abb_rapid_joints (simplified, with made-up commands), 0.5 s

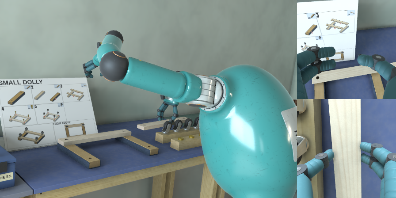R joints 66 55 -28 109 -102 98 -117, 488 -172 69, 3 26 -97, 99 -12 0, 42, tips 0 -29 145, 12 30 146, -12 30 146. L joints 103 90 -56 113 -94 63 -58, 593 245 311, 65 -26 -71, -37 -93 0, 34, tips 0 26 130, 12 -25 131, -12 -24 130. Torso joints 403. Base. Camera -546 1329 535, 60 -78 -19, -78 -62 9
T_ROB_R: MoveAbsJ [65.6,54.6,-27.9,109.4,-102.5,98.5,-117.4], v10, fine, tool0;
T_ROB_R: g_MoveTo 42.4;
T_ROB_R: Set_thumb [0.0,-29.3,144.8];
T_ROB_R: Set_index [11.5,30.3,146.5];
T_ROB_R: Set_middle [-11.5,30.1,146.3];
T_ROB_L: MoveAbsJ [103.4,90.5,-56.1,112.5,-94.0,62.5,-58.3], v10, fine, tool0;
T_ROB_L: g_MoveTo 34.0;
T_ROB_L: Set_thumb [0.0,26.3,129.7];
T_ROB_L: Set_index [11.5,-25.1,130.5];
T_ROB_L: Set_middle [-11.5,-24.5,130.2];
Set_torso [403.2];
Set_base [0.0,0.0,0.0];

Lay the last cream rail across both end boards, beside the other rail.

T_ROB_R: MoveAbsJ [80.6,41.3,-40.3,101.7,-103.2,98.4,-114.8], v300, fine, tool0;
T_ROB_R: g_MoveTo 27.5;
T_ROB_R: Set_thumb [0.0,3.9,130.4];
T_ROB_R: Set_index [11.5,2.6,137.7];
T_ROB_R: Set_middle [-11.5,3.6,137.6];
T_ROB_L: MoveAbsJ [103.3,90.5,-56.1,112.6,-94.0,62.5,-58.3], v10, fine, tool0;
T_ROB_L: Set_thumb [0.0,25.3,129.6];
T_ROB_L: Set_index [11.5,-25.1,130.8];
T_ROB_L: Set_middle [-11.5,-24.8,130.3];
Set_base [0.0,0.1,0.0];
